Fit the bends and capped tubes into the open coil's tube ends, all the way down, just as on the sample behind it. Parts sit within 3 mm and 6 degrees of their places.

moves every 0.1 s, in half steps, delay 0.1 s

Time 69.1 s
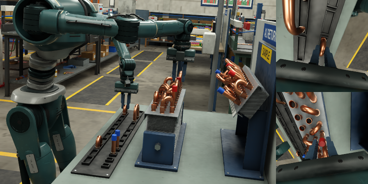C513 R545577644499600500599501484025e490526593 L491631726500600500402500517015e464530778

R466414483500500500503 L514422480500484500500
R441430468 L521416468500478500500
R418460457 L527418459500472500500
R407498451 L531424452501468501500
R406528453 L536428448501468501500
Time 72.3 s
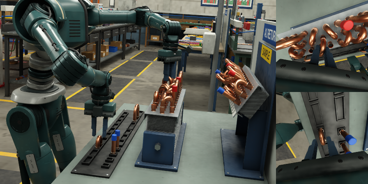C513 R469629605500600500599500484028e452554536 L536582663500600500436500423015e507519731

R499516501 L500520500
L500512500
hold
hold
R501500499500500500478 L500504500500500500510
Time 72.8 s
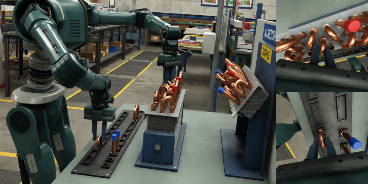C513 R469633605500600500599500484022e452555536 L536586663500600500436500423015e507521731

L500504500500500500508
hold
hold
R501490501 L499490504
R501476501 L493478510e494478514
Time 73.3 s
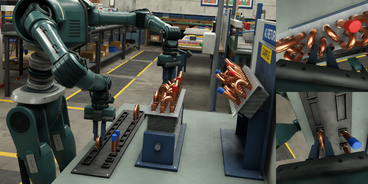C513 R469633605500600500599500484015e452555536 L536587663500600500436500423023e507521731

R506454503 L481474524500508500500e490478527
R514428506 L469484545500520500500
R525414509 L459500558500530500506
R537414512501500501500 L459514560500536500500
R545420514 L460522556500538500500
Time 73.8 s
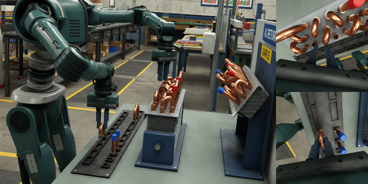C513 R472618606500600500599500483015e454549535 L530583671500600500427500432027e503518741

R552424516 L460528553500538500500
R556428520 L461532552500538500500
R563432522 L461536552500538500500
R566438522 L463538551500536500500
R569442522 L464540549501536501500
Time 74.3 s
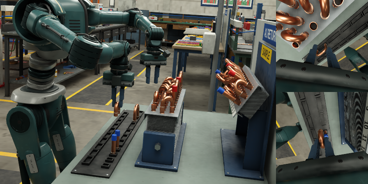C513 R486599611500600500599500484015e464541540 L519591686501600499408500462029e494521755

R573446523 L467542546501538501500
R578448525e542466540 L467546546500538500500
R578454525 L470550544500536500500
R580458525 L470552541500536500500
R580466525 L476556535500534500500
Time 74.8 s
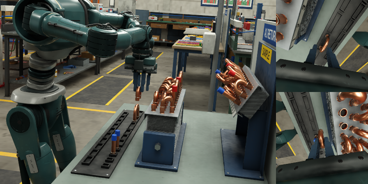C513 R506585617500600500599500484015e475533549 L510602698500600500400500495029e485526765

R578476525500500500500 L480560528500528500500e486512511
R562490520 L486556520500520500500
R540504512 L491542511
R518508504 L496524504
L499510501
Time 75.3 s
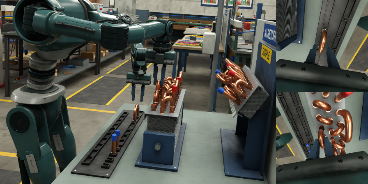C513 R524580623499600500599501484015e482530561 L506617705500600500401500517029e481529768

hold
hold
R499506501 L501510499
R497514503 L501520499500502500500
R499522501 L500528500
